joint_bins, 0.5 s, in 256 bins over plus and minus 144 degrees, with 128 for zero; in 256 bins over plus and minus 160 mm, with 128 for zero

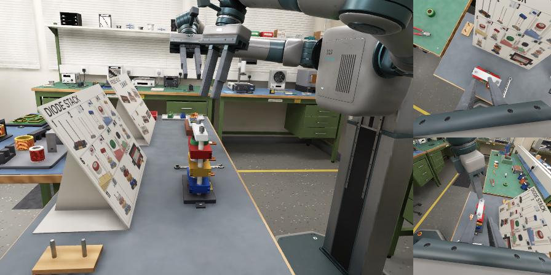R joints 93 35 -82 95 -63 55 -31, 655 7 313, 7 76 -64, 100 -9 0, 29. L joints 101 33 -84 105 -95 100 97, 640 166 277, 26 12 -96, 44 -90 1, 34. Torso joints 682. Camera 820 830 365, -25 -93 -29, -97 24 5

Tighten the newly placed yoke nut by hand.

128 128 128 128 128 128 128 58 126 129 125 116 135 125 151 68 128
